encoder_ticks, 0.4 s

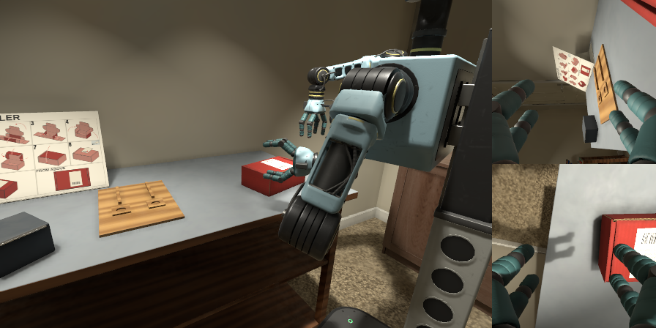R joints 123 46 -119 113 -71 78 150, 432 -173 193, 0 0 -100, 2 100 0, 81, tips 19 -49 131, 19 48 131, -19 48 131, -19 -48 131. L joints 1 38 -70 139 104 101 -102, 363 178 162, 91 40 -6, -5 -2 -100, 81, tips 19 49 131, 19 -48 131, -19 -49 131, -19 49 131. Torso joints 660. Base. Camera -123 757 385, 68 -67 -30, -70 -72 2
3447,2572,691,3331,1243,2931,3756,81,19,-49,131,19,48,131,-19,48,131,-19,-48,131,2062,2479,1250,3626,3234,3197,884,81,19,49,131,19,-48,131,-19,-49,131,-19,49,131,660,0,0,2048

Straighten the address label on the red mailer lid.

done
